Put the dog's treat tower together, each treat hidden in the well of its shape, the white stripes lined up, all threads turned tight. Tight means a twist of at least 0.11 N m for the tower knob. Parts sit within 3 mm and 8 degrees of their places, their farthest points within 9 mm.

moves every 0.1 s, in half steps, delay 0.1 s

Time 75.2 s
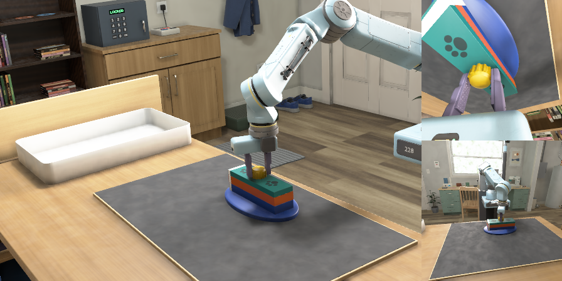C518 R525632579500600500599500516035e576551635

hold
hold
hold
R502500504500474500500
R503502508500446500500e486514531
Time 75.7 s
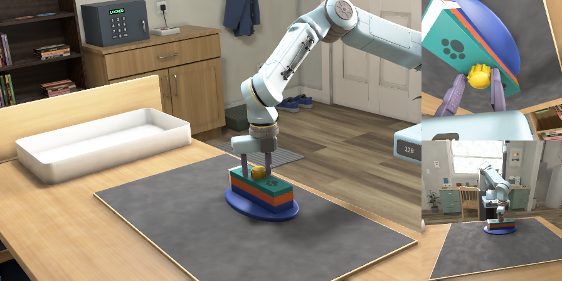C518 R525632578500600500599500514045e576550635

R499502514500426500500e479528545
R493500516500414500500e479532543
R489500513500404500500e482532533
R487500511500398500500e482534529
R483500509500394500500e482538525
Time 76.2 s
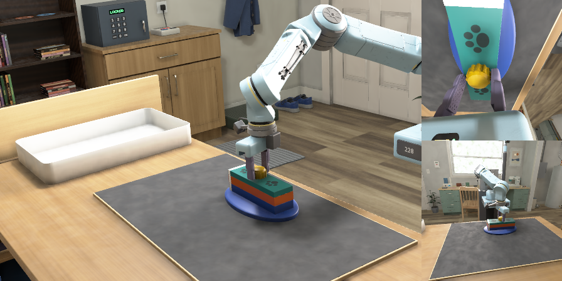C518 R523632582500600500560500580045e571557644

R482500507500392500500e483542519
R482502503500394500500e483544511
R480500497500394500500e486544503
R482500493500394500500e488544497
R485502491500392500500e490544495
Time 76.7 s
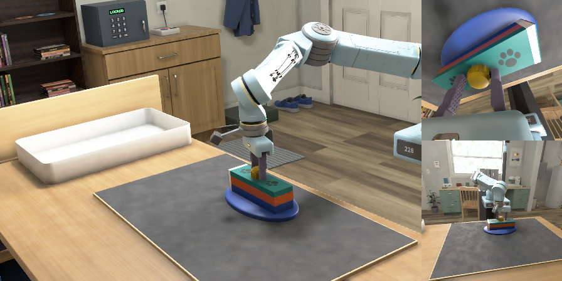C518 R518632583500600499463500593045e567568648

R487502489500392500500e491542489
R489500485502394500500e495540486
R491500481502396500500e497540482
R495500480500392500500
R499502482500394500500
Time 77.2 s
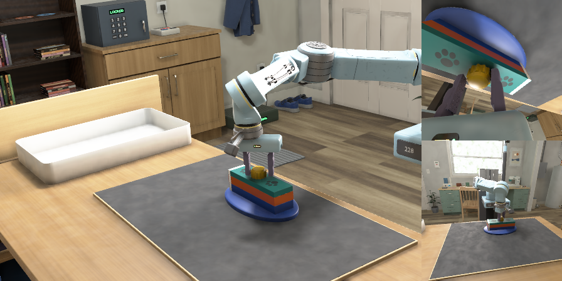C518 R515632578500600500400500506045e564582644

R503500482500394500500
R507500482500398500500e499530488
R509500485500406502500e497522490
R511502489500406500500e498518494
R515500489502402500500e500520496
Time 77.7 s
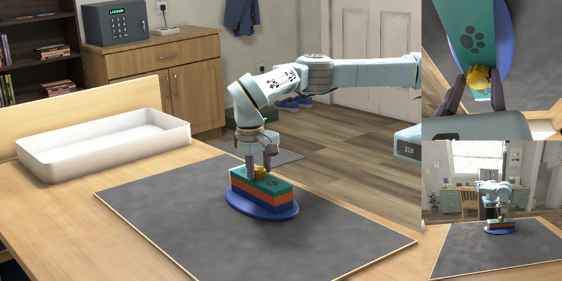C518 R517632574500600499437499423045e564588641

R517502491502396500500e500528500
R516500495500394500500e498526504
R518500499500392500500
R520500503500392500500e497532512
R518500507500400500500e499536512
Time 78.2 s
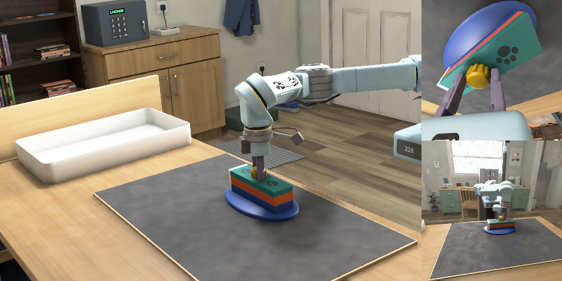C518 R521632573500600500522500403045e564593642

R511500509500416500500e499528510
R508500506500438500500e500522504
R504502506500462500500
R500500504500482500485
R500500502500494500500
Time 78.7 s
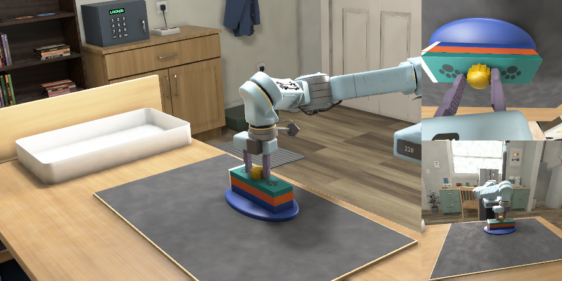C518 R523632575500600499574500433045e563601644

hold
hold
hold
R500500500500500500493
R500500498500500500504
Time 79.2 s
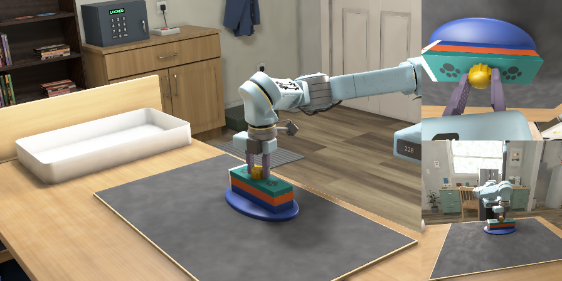C518 R523632575500600499575500434035e563601644

hold
hold
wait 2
R498500496500524500500
R494500494500552500500
R490500493500578500500e500478494
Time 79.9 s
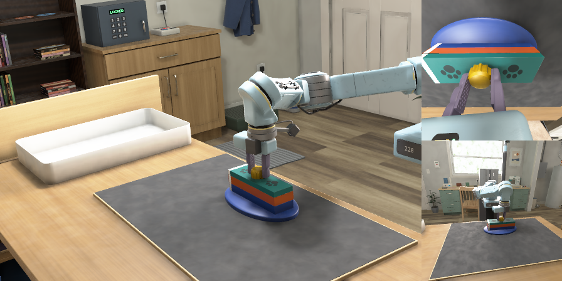C518 R522632575500600500561500421035e563598644

R488500493500594500500
R486500495500602500500e501472490
R484500499500604500500e502472494
R486500501500604500500e502468496
R486500505500604500500e502468498
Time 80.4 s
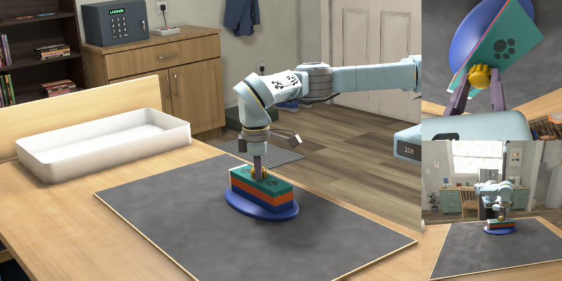C518 R519632574500600500470499404035e564590642

R488500507500604500500e502472500
R489502509500602500500e502476504
R491502511500604500500e502476506
R493502514500604500500
R497502514500604500500
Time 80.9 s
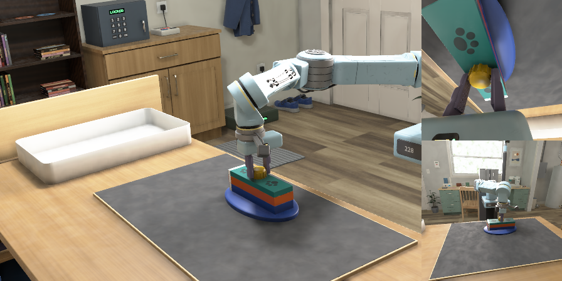C518 R516632577500600500407500463035e564585642

R499502514500604500500
R503502514500604500500e505472516
R505502514500606500500e505472516
R509502513500604500500e507464512
R511502511500602500500e507462508
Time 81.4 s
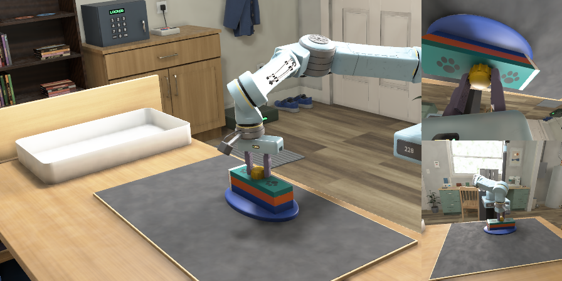C518 R516632581500600500419500558035e565576646

R514502507500602500500e510462505
R514502505500604500500e512460503
R516502503500602500500e512460497
R516502499500604500500e514460493
R516502497500602500500e515462487
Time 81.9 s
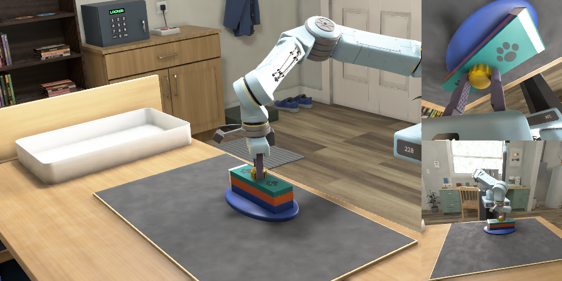C518 R521632582500600500514500599035e569562646

R514502493500602500500e517464483
R512502493500592500500e511478487
R508502493500576500500e504490492
R506502492500564500500e505492490
R504502492500552500500
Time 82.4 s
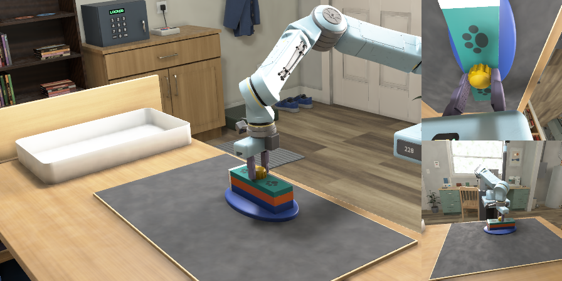C518 R524632581500600500577500564035e571557643

R502502492500546500500
R502502494500542500500
R500502496500526500500
R500502500500510500500
hold
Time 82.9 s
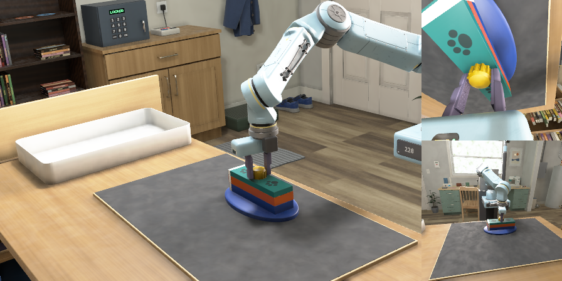C518 R524632579500600500593500536035e573554639

hold
R500502502500502500513
hold
hold
hold
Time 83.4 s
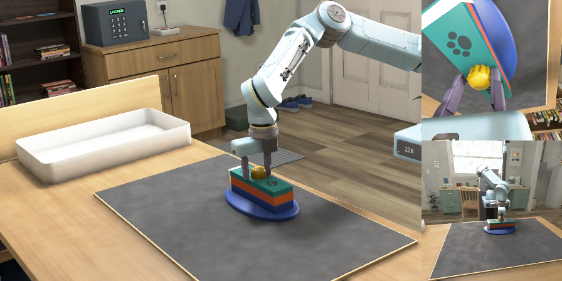C518 R524633579500600500594500535048e573554640

R502498500
R504496500
R504490500
R502480500
R502466502500500500524
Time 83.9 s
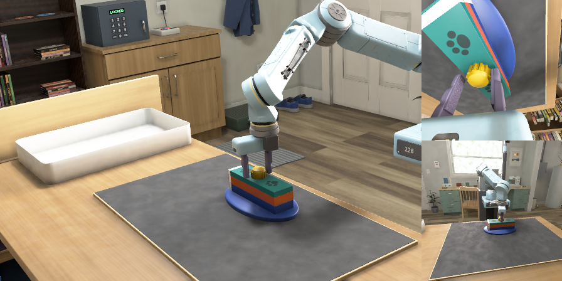C518 R525631580500600500594500535048e573553640

R504448502
R510440505
R514436507
R517440511e519464517
R521442511e519464519
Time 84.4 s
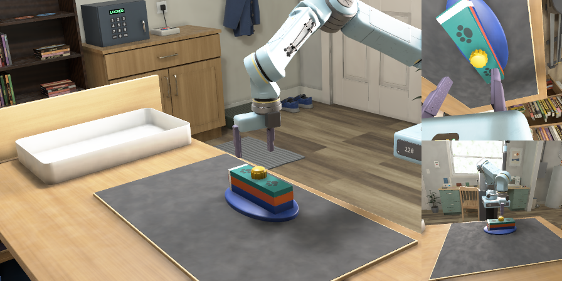C518 R527616581500600500594501535072e578545641

R521454511e519468515
R517470509e513478511
R510486505
hold
hold
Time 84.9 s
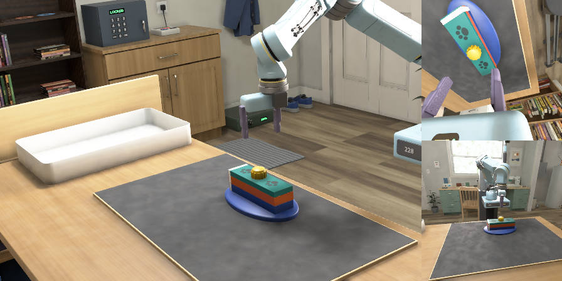C518 R532607583500600500594500535072e582538645

hold
R500500500
hold
hold
hold
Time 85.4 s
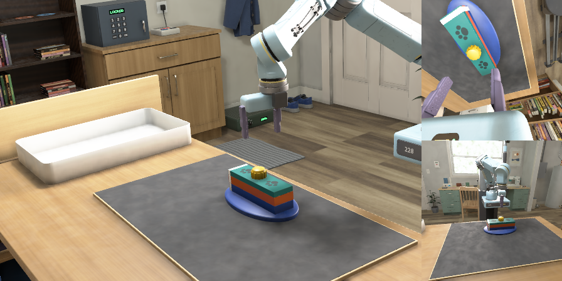C518 R532607583500600500594500535072e582538645

hold
hold
hold
hold
hold
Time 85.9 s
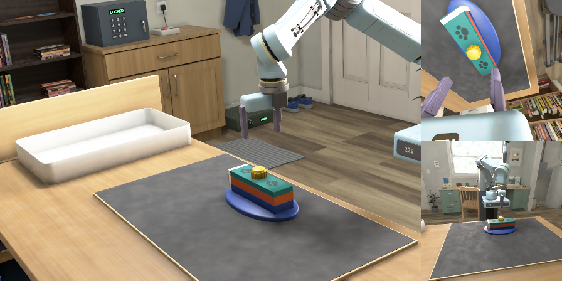C518 R532607583500600500594500535072e582538645

done
